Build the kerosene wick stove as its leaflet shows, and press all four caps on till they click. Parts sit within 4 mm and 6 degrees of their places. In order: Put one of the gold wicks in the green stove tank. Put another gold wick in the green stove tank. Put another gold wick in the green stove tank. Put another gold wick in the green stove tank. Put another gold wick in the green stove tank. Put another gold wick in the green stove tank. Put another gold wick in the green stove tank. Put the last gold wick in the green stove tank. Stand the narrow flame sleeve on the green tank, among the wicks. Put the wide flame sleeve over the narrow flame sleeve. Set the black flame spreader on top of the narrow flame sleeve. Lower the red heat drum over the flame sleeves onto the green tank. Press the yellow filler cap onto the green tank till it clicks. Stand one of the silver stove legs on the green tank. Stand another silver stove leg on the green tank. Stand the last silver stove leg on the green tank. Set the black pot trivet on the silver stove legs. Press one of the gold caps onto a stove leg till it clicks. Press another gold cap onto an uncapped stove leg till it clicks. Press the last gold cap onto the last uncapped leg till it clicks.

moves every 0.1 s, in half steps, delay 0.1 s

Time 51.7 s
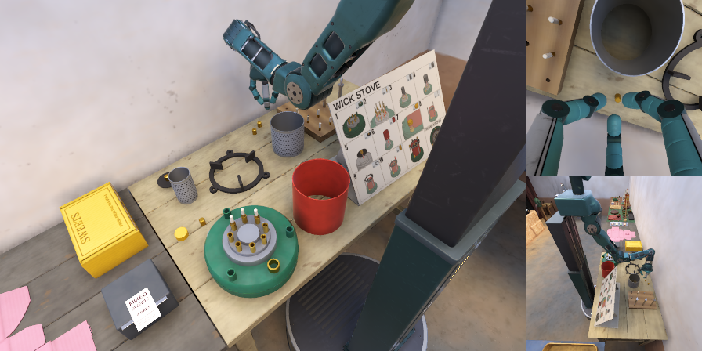C546 R496639471500600499409499458023t500480653i518510653m483510652e520591412

R586522554502544500500
R593526541502544500500
R597528533502544498500
R596530523500544498500
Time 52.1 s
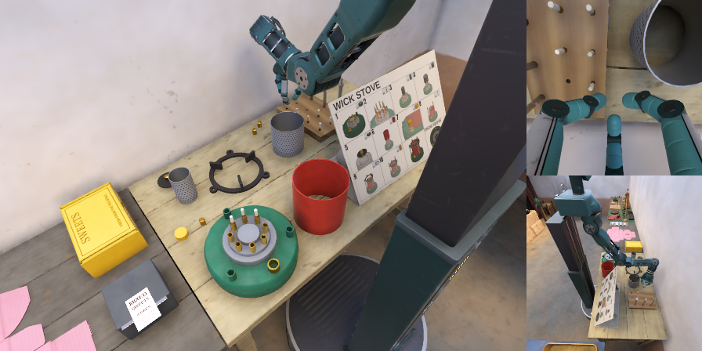C546 R516644481500600500401500490023t500480653i518510653m483510652e527589419

R593530513500544500500
R587528506500542500500
R566522499500534498500
R542514497500524498500
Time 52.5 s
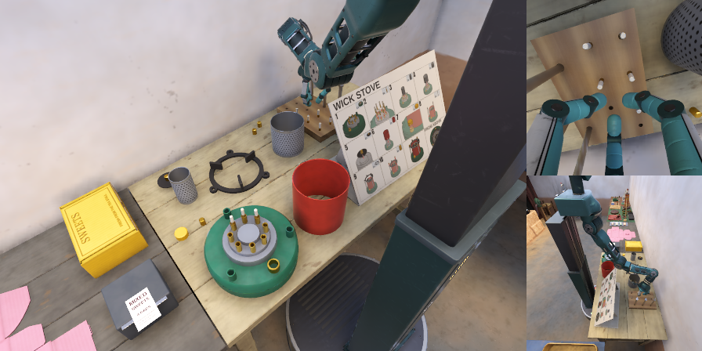C546 R534650483500600500402500520023t500480653i518510653m483510652e535589423

R520508499500512500500
R506502500
hold
hold
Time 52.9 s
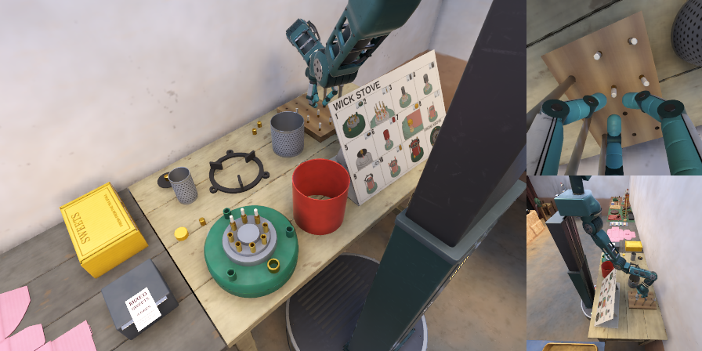C546 R537651482500600500403500525023t500480653i518510653m483510652e537589423

R500512500500500498500t500503500i497499500m502499500
R500526498t500505500i496497500m504497500
R500532498t500505500i495497500
R500530500502500500500t500505500i495497500m505497500
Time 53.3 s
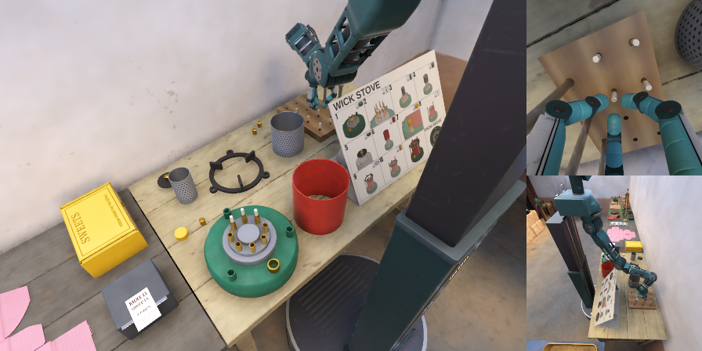C546 R537655482500600499403501525017t500484653i515509653m485509653e536589423

R500526500t500505500i495497500m505497500
R500522500t500505500i495497500m505497500
R500512500t500505500i495497500m505497500
R500504500i497498500m503498500
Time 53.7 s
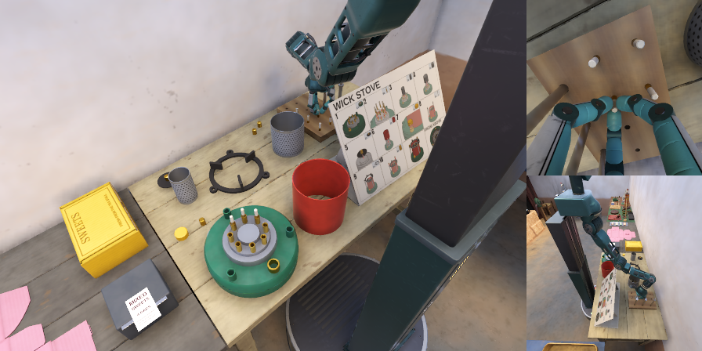C546 R537660482500600500403500526006t500489653i510506653m490506653e536588424

Rt500505497i493496496m507496496
Rt500509494i487493491m513493491
Rt500513492i483490488m517490488
R500498500t500512493
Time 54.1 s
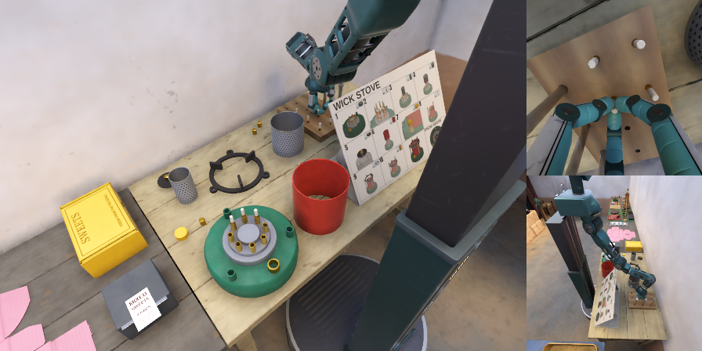C546 R537661482500600500403500526002t500491652i508505653m492505652e536588424

R500480500
R500462500
R494458500500498500500
R482466499500492500500
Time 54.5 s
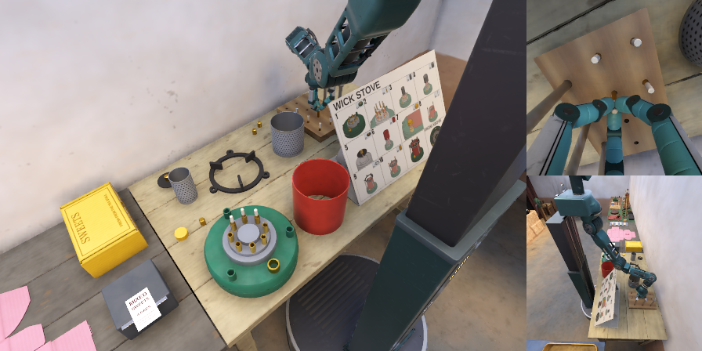C546 R536654482500600501403500525002t500491652i508505652m492505652e536589423

R456470497498482500500
R427472495498470500500
R403470493500460500500
R391472486500454500500
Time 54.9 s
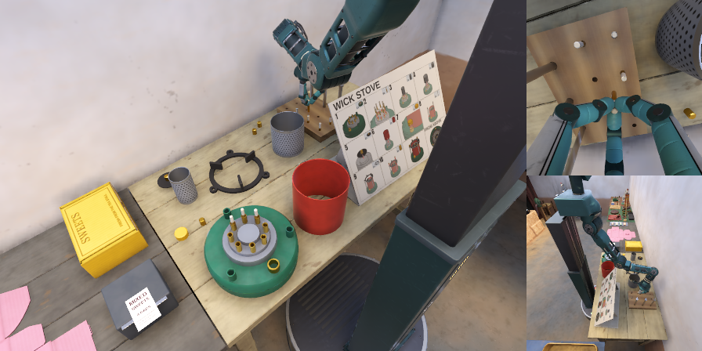C546 R522648481500600500400500505002t500491652i508505652m492505652e530589421

R390474478500450500500
R394474470500448500500
R403474455500446500500
R412476442500446500500
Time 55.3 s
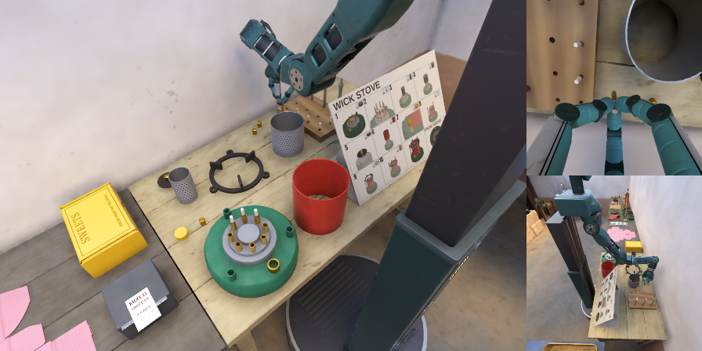C546 R499642474501600500406501466002t500491652i508505652m492505652e520590415

R428478425498446500500
R443476410498446502500
R462478396500448502500
R478482389500448500500
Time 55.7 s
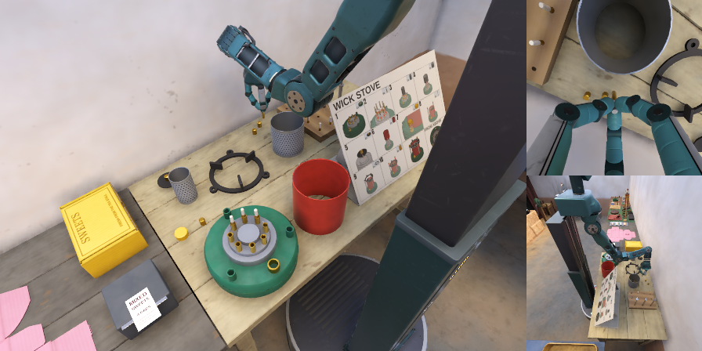C546 R486637456501600501427501432002t500491652i508505652m492505652e520596400

R490484388498448500500
R498484388498448500500
R502488390498446500500
R502490394498444500500
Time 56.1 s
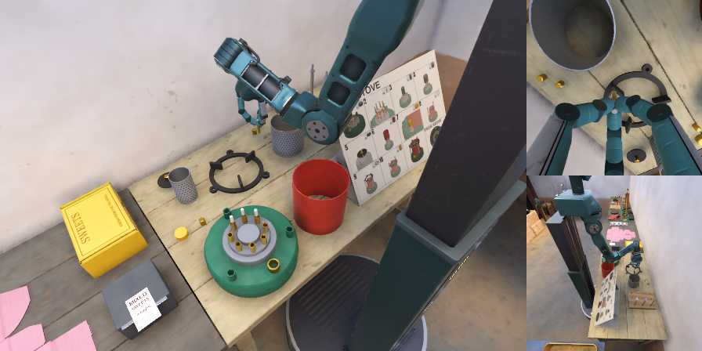C546 R485634431501600501459501409002t500491652i508505652m492505652e530603385

R503490400498440500500
R503492404498436500500
R505492409498434500500
R506494411498434500500
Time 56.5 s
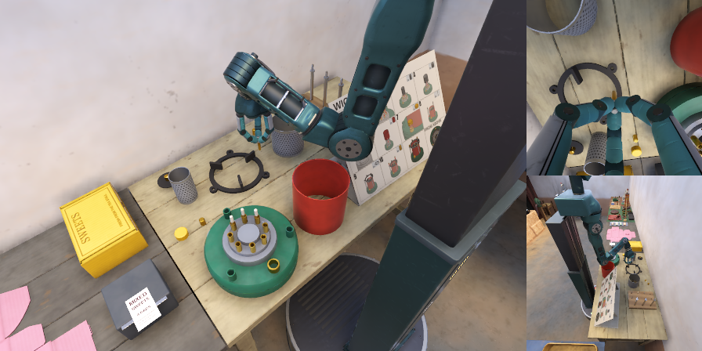C546 R486632410501600501506501400002t500491652i508505652m492505652e542606376

R508494411498434500500
R510494411496434500500
R513492407496434500500
R515492405498436500500
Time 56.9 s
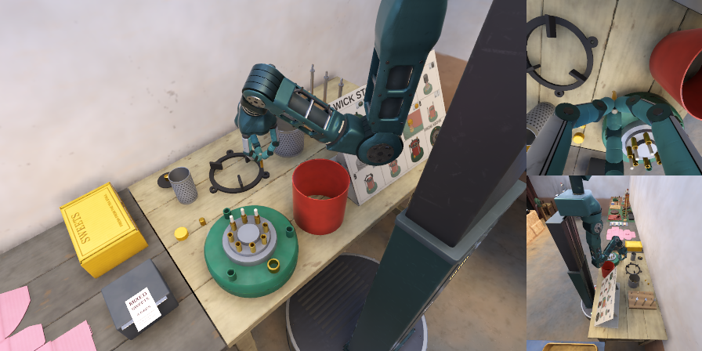C546 R488630393501600501547500412002t500491652i508505652m492505652e551606374

R517492403498438500500
R515494403496438500500
R511496401496438500500
R507498403498438500500
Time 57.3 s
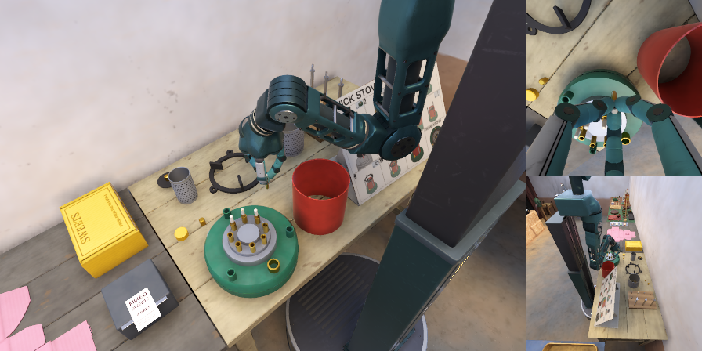C546 R492629369500600501586500449002t500491652i508505652m492505652e560605377

R498500410498438500500
R488504421496440498500
R484506443496454498500
R483506465498470500500
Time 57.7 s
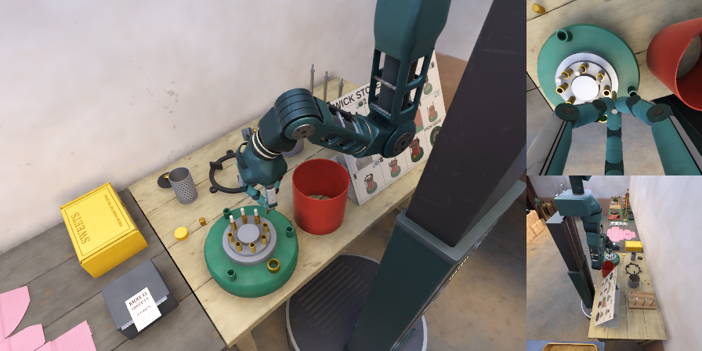C546 R491629353501600501599499489002t500491652i508505652m492505652e557606378

R489502485498484500500
hold
R500500500
hold
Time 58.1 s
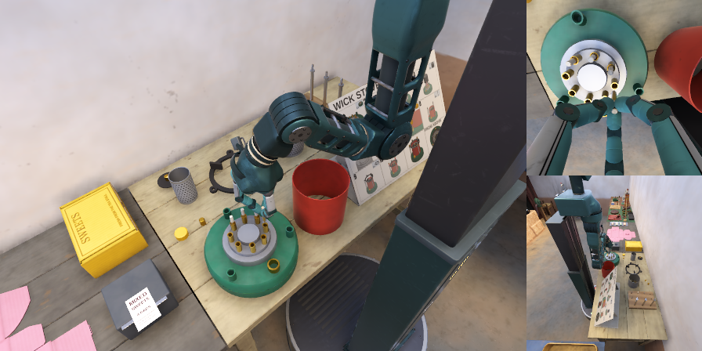C546 R489629351501600500600499496002t500491652i508505652m492505652e556606377

R500504500
R500516502
R500528504500500502500
R500532504
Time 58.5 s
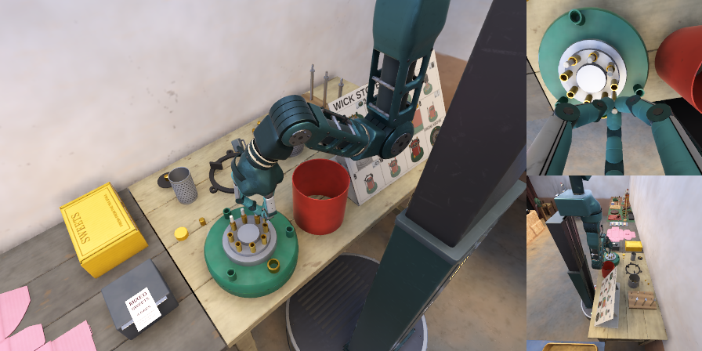C546 R489633351500600500600500496002t500491652i508505652m492505652e558605379

R500532502
R500530500
R498528498
R498518498
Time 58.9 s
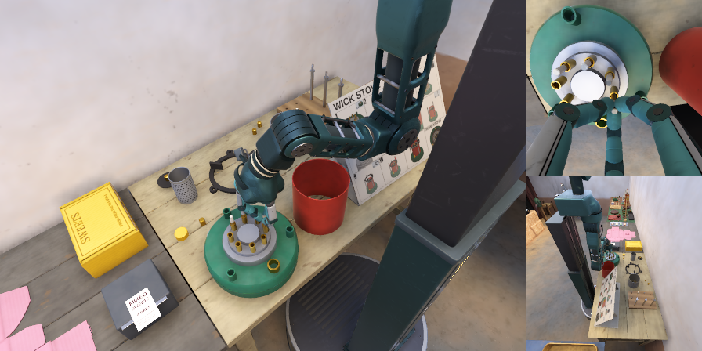C546 R489639351500600500600500496002t500491652i508505652m492505652e561605380

R500506500
hold
R500500500
Rt500508496i488493492m512493492
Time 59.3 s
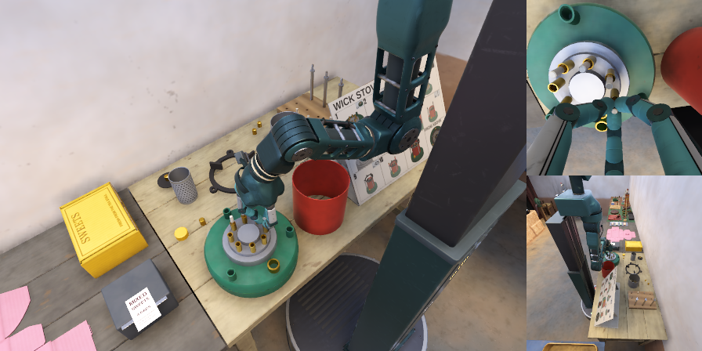C546 R489640351500600500600500496002t500491652i508505652m492505652e561605380

R500502500t500503499i496497498m504497498
Rt500499500i501500500m499500500
R500502500t500499500m499501500
Rt500498500i501501500m499501500
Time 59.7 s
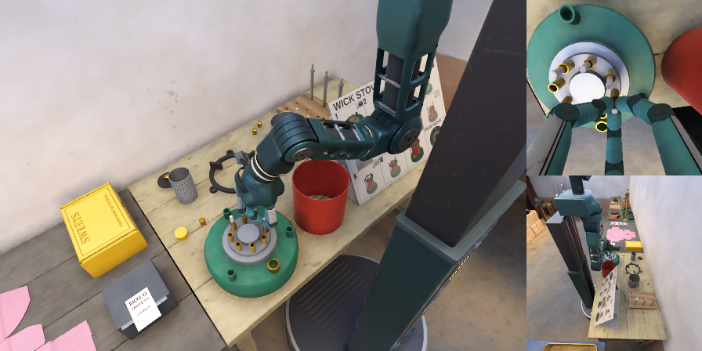C546 R489640351500600500600500496005t500490652i509505653m490506653e561605380

Rt500498500i502501500m498501500
R500498500t500494500i505503500m495503500
R500482500t500492500i508504500m493504500
R500464502500502500500
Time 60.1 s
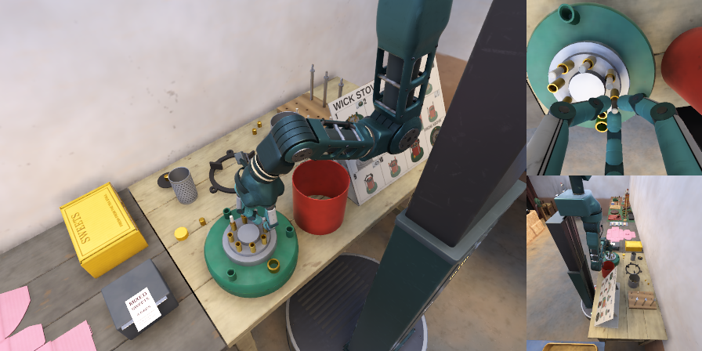C546 R489639351500600500600500496016t500484652i514508653m486508653e561605380

R499460512500508500500t500496500i504502500
R496464528500516500500
R494474553500530500500
R492484577500544500500
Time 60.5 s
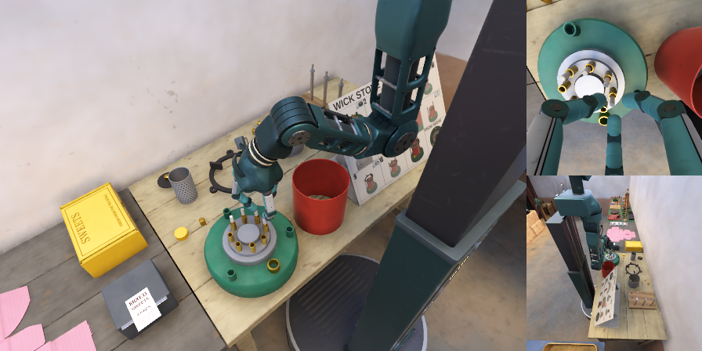C546 R488631357500600500599500483024t500480652i518510653m483510653e559605378

R493494591500552500500
R493500593502554500500
R495504593502554500500
R495506595502554498500
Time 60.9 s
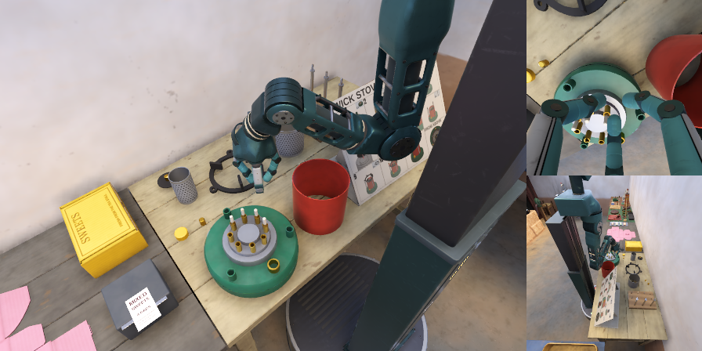C546 R487631377499600499584500446024t500480652i518510653m483510653e559605375

R497510594502554498500
R497510594502554500500
R499512594502554500500
R497512594502556500500
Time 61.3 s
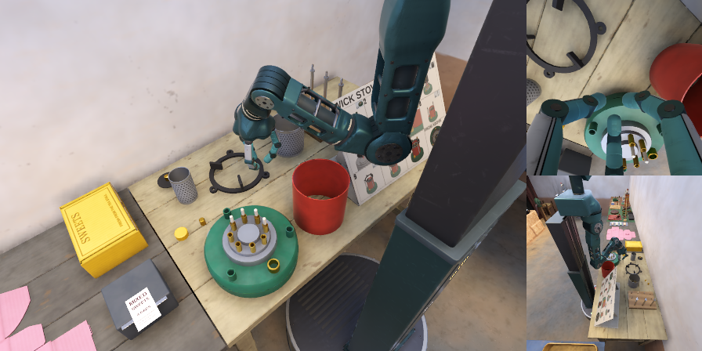C546 R486633397500600499556499417024t500480652i518510653m483510653e554606373

R495512593502556500500
R493512593502556500500
R489510593502554500500
R485508593502554500500
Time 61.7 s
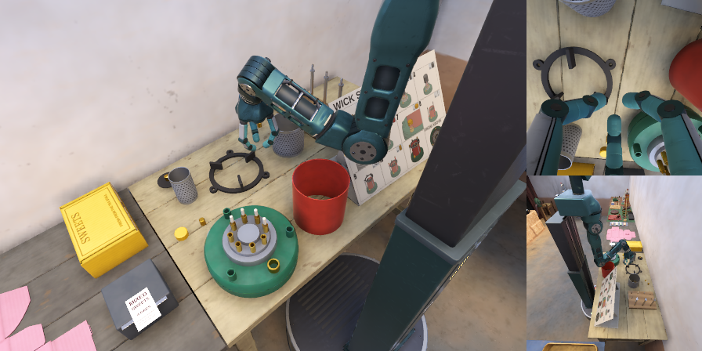C546 R485635417500600499518499402024t500480652i518510653m483510653e543606377

R485508593502554500500
R485508593502554500500
R487508591502554500500
R491508593502554498500
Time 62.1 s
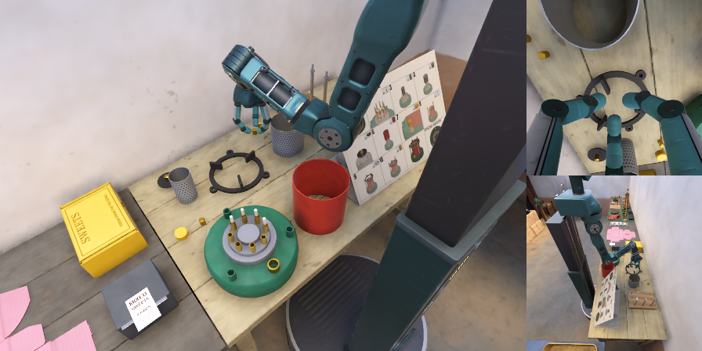C546 R482637435499600499482499402024t500480652i518510653m483510653e533604384

R499508592502554498500
R507510592502554500500
R521514593502552500500
R535516592502550500500
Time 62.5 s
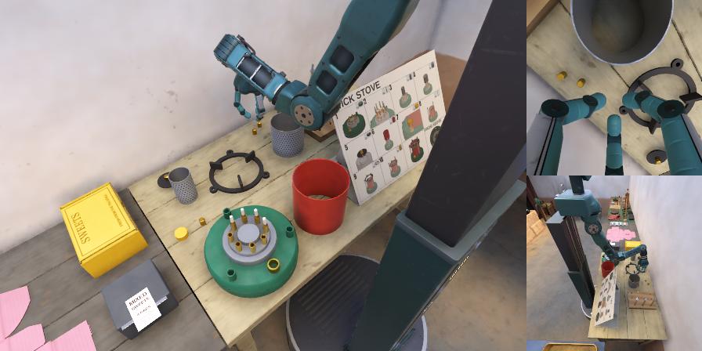C546 R483640458500600500441500419024t500480652i518510653m483510653e520596400

R548518587500548500500
R562522580500544500500
R575526573502540500500
R587528564502536500500
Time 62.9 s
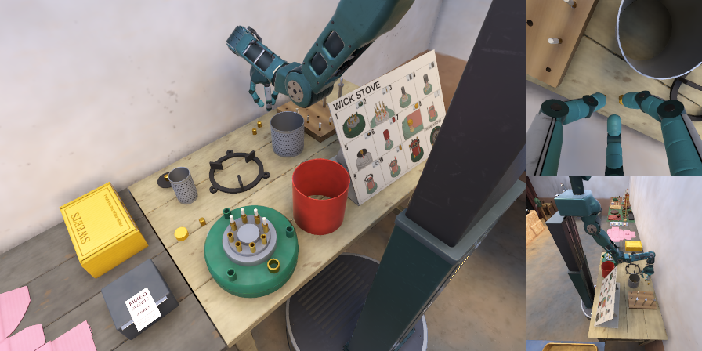C546 R496645476500600499417500444024t500480652i518510653m483510653e521591413

R594526553502532500500
R593526543502528500500
R574522531500520500500
R549514518500512500500
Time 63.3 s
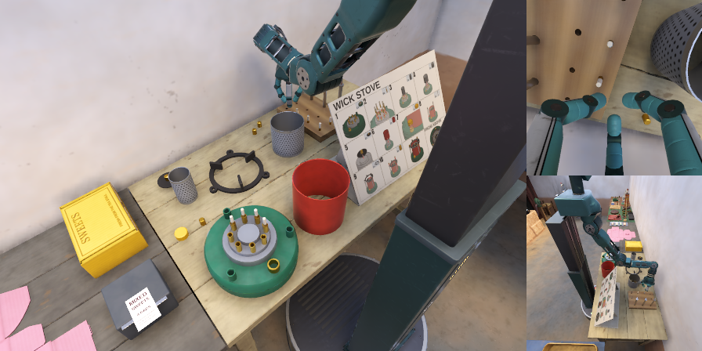C546 R514650485500600500408500461024t500480652i518510653m483510653e526590418

R525506508
hold
hold
hold
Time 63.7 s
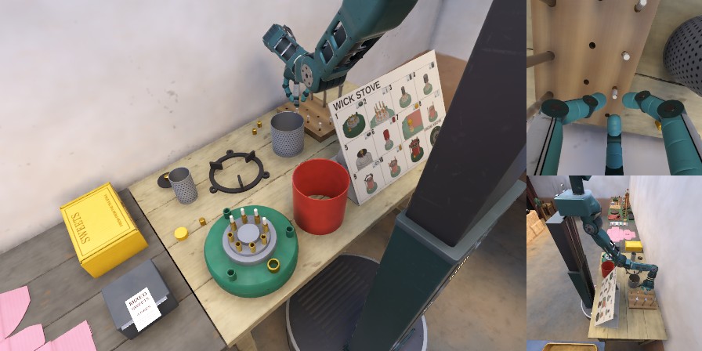C546 R518651487500600500407499464024t500480652i518510653m483510653e529590420

R498514500t500505500i495497500m505497500
R498528500500500498500
R498532500t500505500i495497500m505497500
R498530502t500505500i495497500m505497500
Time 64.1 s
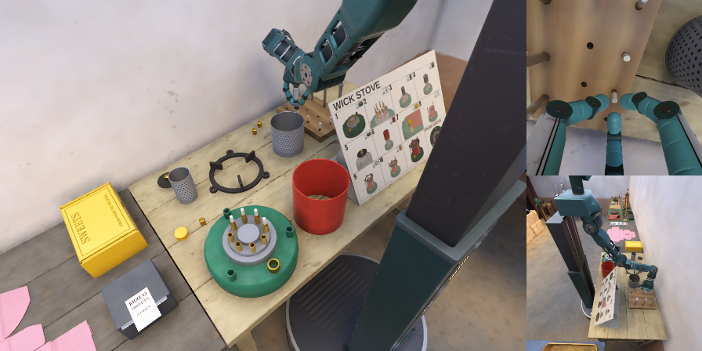C546 R518656486500600500407500464014t500485652i513508653m487508653e528589421

R498528500t500505500i495497500m505497500
R500524500t500505500i495497499m505497499
R500514500t500505500i495497499m506497499
R500504500t500502499i496498498m504498498
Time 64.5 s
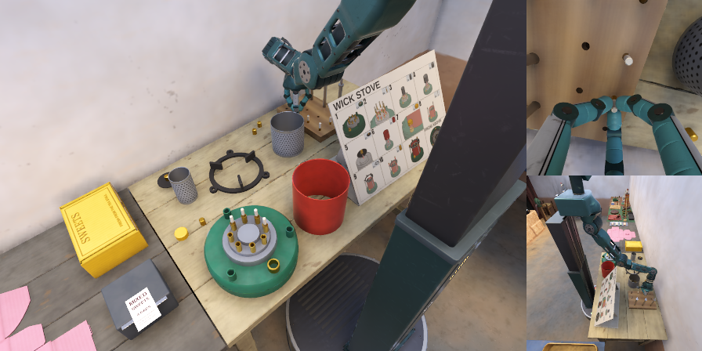C546 R518661487500600500407500464004t500489653i509505653m491505653e528588422

Rt500507496i490494494m510494494
R500498498t500511493i484491490m515491490
R500480500t500513493i483490489m517490489
R498462500t500512493m516491489
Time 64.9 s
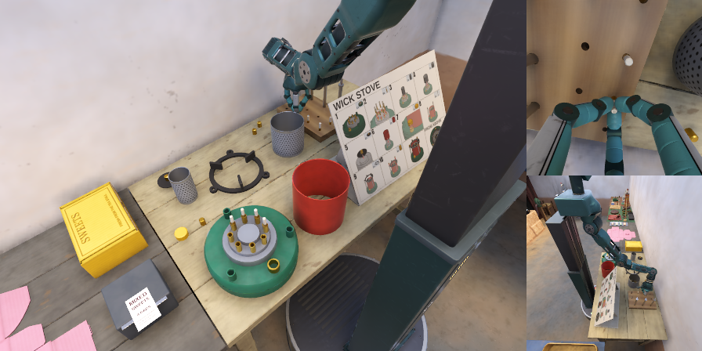C546 R518660486500600500407500464002t500490652i508505652m492505653e528588422

R492454497i484491489
R479456491500496500500
R450458480500490500500
R423460465500484500500
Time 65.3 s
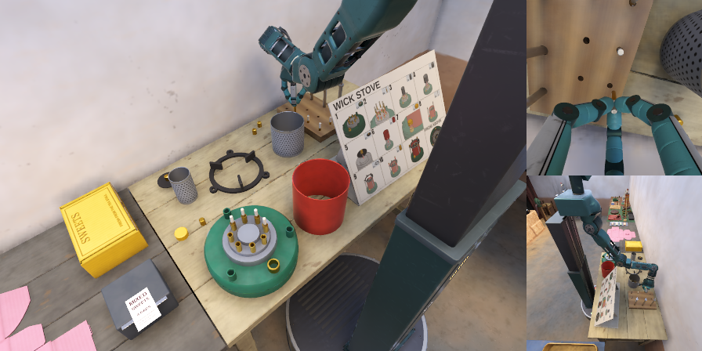C546 R513649485500600500408500461002t500490652i508505652m492504652e526590419

R406464451500478498500
R405466439500474498500
R414468426498470500500
R428470417498466502500
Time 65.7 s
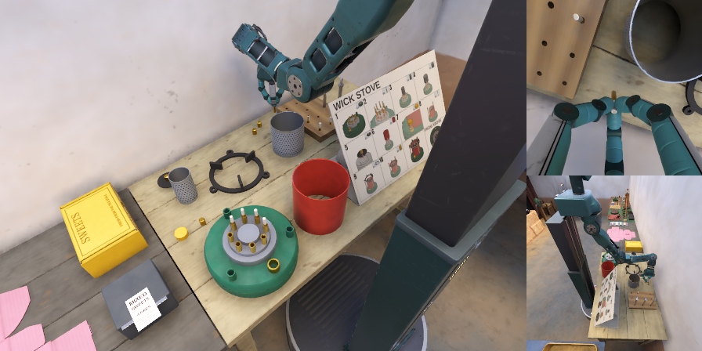C546 R493642472501600501417501444002t500490652i508505652m492504652e519592411

R447470408498462502500
R463470400498460500500
R475474398500460500500
R483476397500458500500
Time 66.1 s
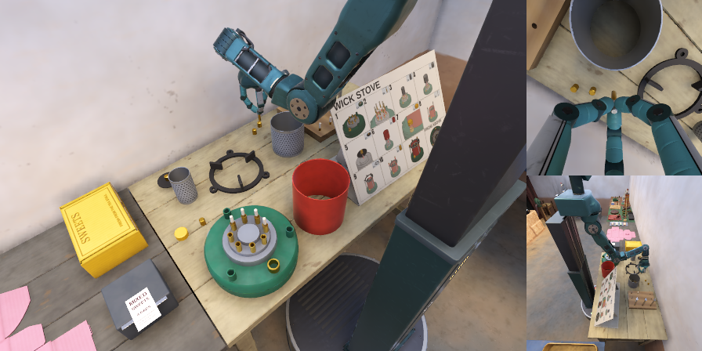C546 R484635451501600501437501423002t500490652i508505652m492504652e521598397

R489480399498456500500
R493482398498454500500
R491486400498452500500
R489490403498450500500
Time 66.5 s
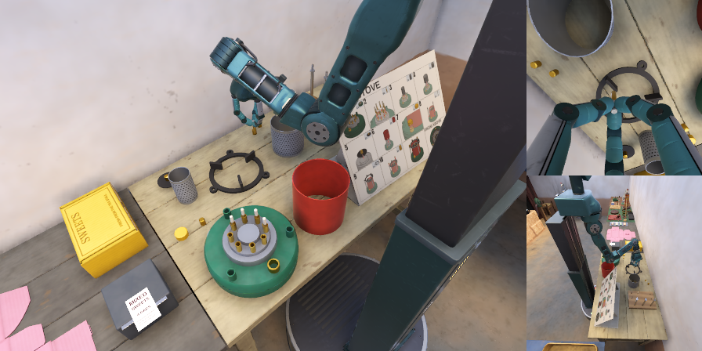C546 R481631428501600501467501406002t500490652i508505652m492504652e528603384

R485492405498448500500
R481494409498448500500
R479496409498448500500
R479496409498448500500
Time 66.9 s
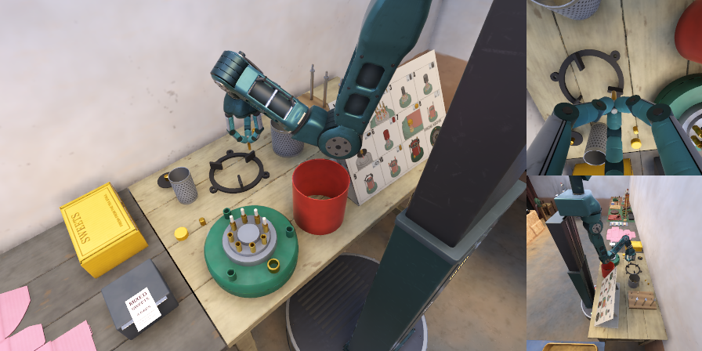C546 R478630408500600501505501400002t500490652i508505652m492504652e535605377

R481492407498448500500
R485490405498450498500
R489484401498452500500
R493480398498454500500
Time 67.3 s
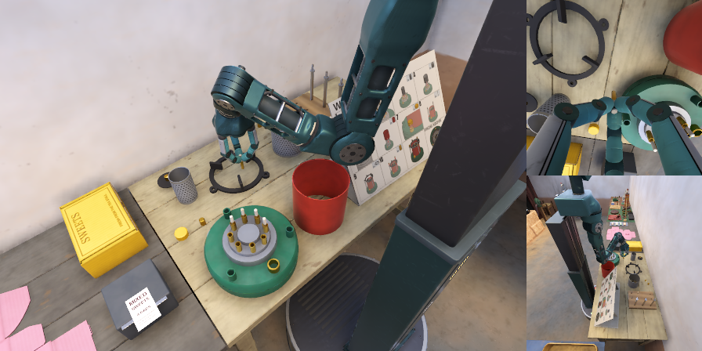C546 R474627387501600501542501409002t500490652i508505652m492504652e537605373

R495478396498456500500
R496478394498458500500
R496482392498460500500
R492490392498462500500
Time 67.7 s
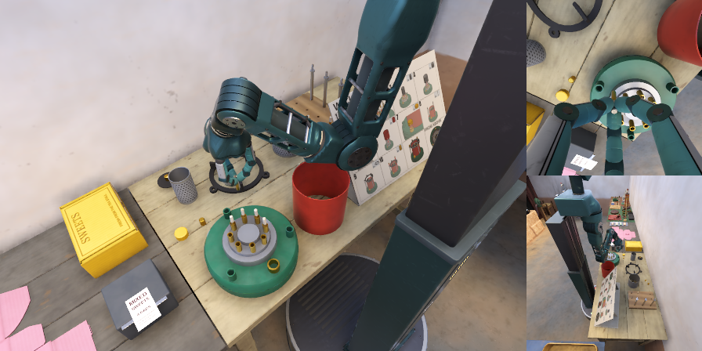C546 R474623367500600501566501425002t500490652i508505652m492504652e536605370

R487506401498468498500
R480522417496476498500
R478534445496486500500
R480534473498492500500
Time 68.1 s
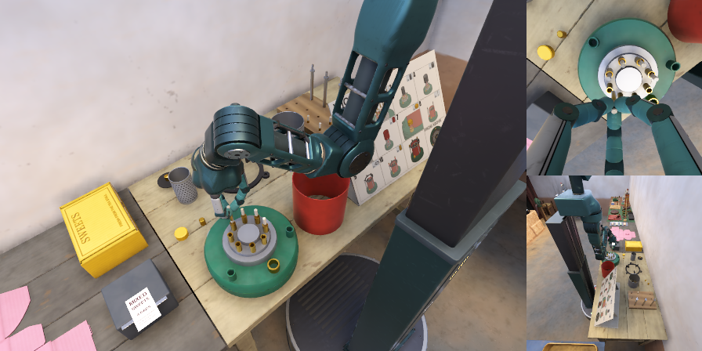C546 R471626347501600501581500441002t500490652i508505652m492504652e533604365

R489522491
R496508498
hold
hold
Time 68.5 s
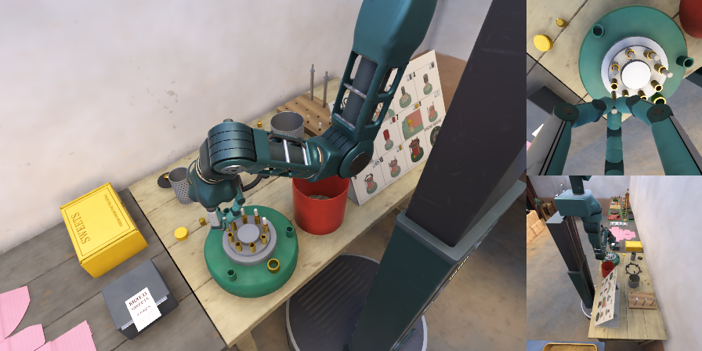C546 R469630345501600500582499443002t500490652i508505652m492504652e533604364

R502514502500500502500
R504528504i485490490
R502532504500500502500
R500530502
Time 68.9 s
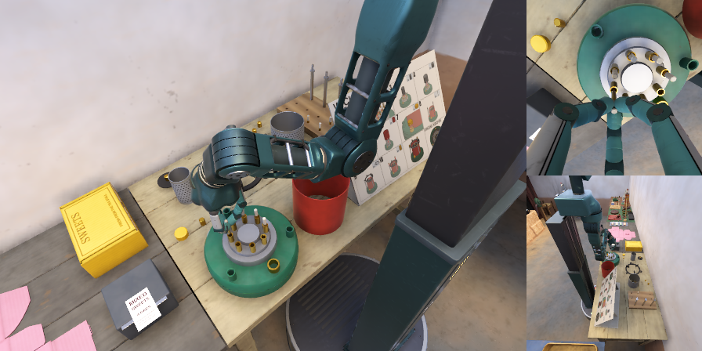C546 R469635346500600500582500443002t500490652i508505652m492504652e535604366

R500530500
R500528498
R500518500
hold
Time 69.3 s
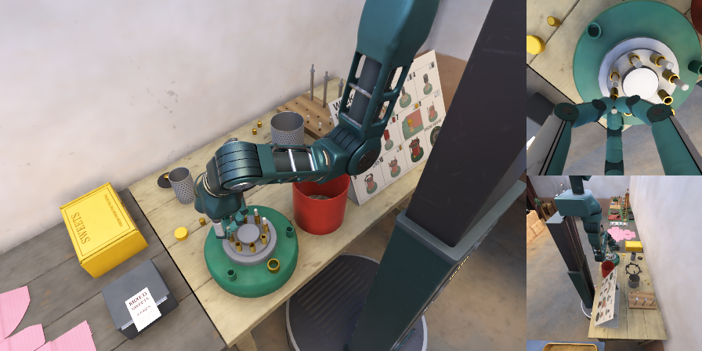C546 R469640346500600500582500443002t500490652i508505652m492504652e537605367

R500500500
hold
Rt500509495i489492493m511493493
R500500500t500503499i496497498m504497498
R500502500t500499500i501500500m499500500
